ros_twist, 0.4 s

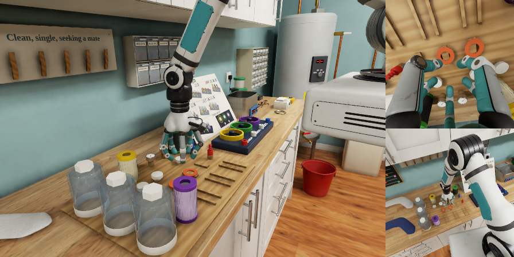R 540 171 81, 1 0 -100, 84 54 1, 57, tips 0 -37 147, 35 -11 147, 21 30 147, -21 30 147, -34 -11 147. Base. Camera 23 648 416, 66 -68 -33, -72 -69 -3

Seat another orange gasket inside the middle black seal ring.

twist: {linear: {x: -0.060, y: -0.025, z: -0.016}, angular: {x: 0.00, y: 0.00, z: 0.00}}
gripper: {position: 0.057}
thumb: {thumb_x: 0.000, thumb_y: 0.000, thumb_z: 0.000}
index: {index_x: 0.000, index_y: 0.000, index_z: 0.000}
middle: {middle_x: 0.000, middle_y: 0.000, middle_z: 0.000}
ring: {ring_x: 0.000, ring_y: 0.000, ring_z: 0.000}
little: {little_x: 0.000, little_y: 0.000, little_z: 0.000}
cmd_vel: {linear: {x: 0.000, y: 0.000}, angular: {z: 0.000}}
